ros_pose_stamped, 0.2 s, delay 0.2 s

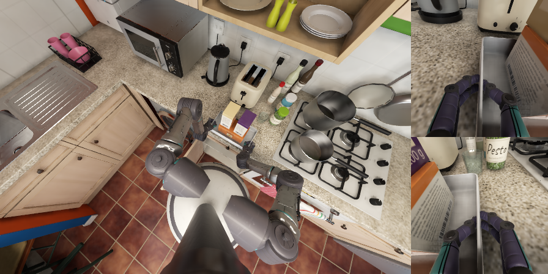R 396 -50 944, 87 0 -50, 0 -100 -1, 0, tips 0 -5 96, 8 4 97, -8 5 96. L 397 208 945, 87 0 -49, 0 -100 0, 0, tips 0 5 96, 8 -4 96, -8 -4 97. Camera 28 31 1720, 30 20 -93, 55 -84 0
right_pose: {position: {x: 0.3958, y: -0.0499, z: 0.9445}, orientation: {x: -0.865, y: 0.001, z: -0.502, w: 0.002}}
right_gripper: {position: 0.0000}
right_thumb: {thumb_x: 0.0000, thumb_y: -0.0046, thumb_z: 0.0963}
right_index: {index_x: 0.0076, index_y: 0.0044, index_z: 0.0970}
right_middle: {middle_x: -0.0076, middle_y: 0.0045, middle_z: 0.0965}
left_pose: {position: {x: 0.3973, y: 0.2079, z: 0.9446}, orientation: {x: 0.864, y: 0.000, z: 0.503, w: 0.002}}
left_gripper: {position: 0.0000}
left_thumb: {thumb_x: 0.0000, thumb_y: 0.0053, thumb_z: 0.0958}
left_index: {index_x: 0.0076, index_y: -0.0038, index_z: 0.0963}
left_middle: {middle_x: -0.0076, middle_y: -0.0038, middle_z: 0.0967}

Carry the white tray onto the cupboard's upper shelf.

right_pose: {position: {x: 0.3284, y: -0.0998, z: 0.9454}, orientation: {x: -0.865, y: 0.000, z: -0.502, w: 0.003}}
right_thumb: {thumb_x: 0.0000, thumb_y: 0.0138, thumb_z: 0.0842}
right_index: {index_x: 0.0076, index_y: -0.0111, index_z: 0.0882}
right_middle: {middle_x: -0.0076, middle_y: -0.0087, middle_z: 0.0891}
left_pose: {position: {x: 0.3296, y: 0.1594, z: 0.9452}, orientation: {x: 0.864, y: 0.000, z: 0.504, w: 0.002}}
left_thumb: {thumb_x: 0.0000, thumb_y: -0.0122, thumb_z: 0.0851}
left_index: {index_x: 0.0076, index_y: 0.0089, index_z: 0.0894}
left_middle: {middle_x: -0.0076, middle_y: 0.0092, middle_z: 0.0894}
